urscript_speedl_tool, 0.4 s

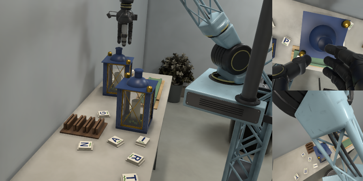R -46 325 1514, 0 100 3, 0 -3 100, 27, tips 0 -27 176, 30 24 178, 0 24 178, -30 24 178. Camera 651, 3 38 92, 100 -7 0

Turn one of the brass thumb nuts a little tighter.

speedl(in_tool([-0.049, -0.064, -0.002, 0.01, -0.01, 0.66]), a=5)
rq_move(209)
set_thumb([0.000, 0.000, 0.000])
set_index([0.000, 0.000, 0.000])
set_middle([0.000, 0.000, 0.000])
set_ring([0.000, 0.000, 0.000])
